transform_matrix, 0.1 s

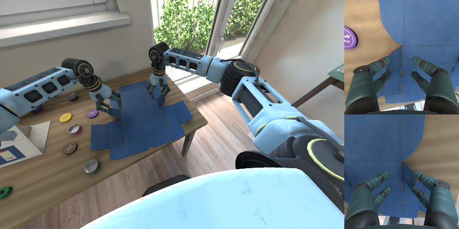R 572 -111 79, 0 13 -99, 1 -99 -13, 44, tips 19 -30 131, 19 30 131, -19 29 130, -19 -30 131. L 569 128 78, 0 -13 -99, 1 -99 13, 43, tips 19 30 131, 19 -29 131, -19 -31 131, -19 30 131. Base. Head -20 55. Camera 121 -25 537, 53 -20 -82, -35 -94 0
right matrix: 1.000 0.008 0.001 0.572 0.008 -0.992 0.130 -0.111 0.002 -0.130 -0.992 0.079; gripper: 0.044; thumb: 0.019 -0.030 0.131; index: 0.019 0.030 0.131; middle: -0.019 0.029 0.130; ring: -0.019 -0.030 0.131
left matrix: 1.000 0.006 -0.001 0.569 0.006 -0.991 -0.131 0.128 -0.001 0.131 -0.991 0.078; gripper: 0.043; thumb: 0.019 0.030 0.131; index: 0.019 -0.029 0.131; middle: -0.019 -0.031 0.131; ring: -0.019 0.030 0.131
base: 0.000 0.000 0.000
head: -0.355 0.965

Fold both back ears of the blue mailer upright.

right matrix: 1.000 0.007 0.003 0.572 0.006 -0.990 0.138 -0.109 0.003 -0.138 -0.990 0.077; thumb: 0.019 -0.031 0.131; middle: -0.019 0.021 0.129; ring: -0.019 -0.031 0.131
left matrix: 1.000 0.006 0.000 0.569 0.006 -0.990 -0.138 0.126 -0.001 0.138 -0.990 0.078; thumb: 0.019 0.030 0.130; index: 0.019 -0.030 0.131; middle: -0.019 -0.023 0.130
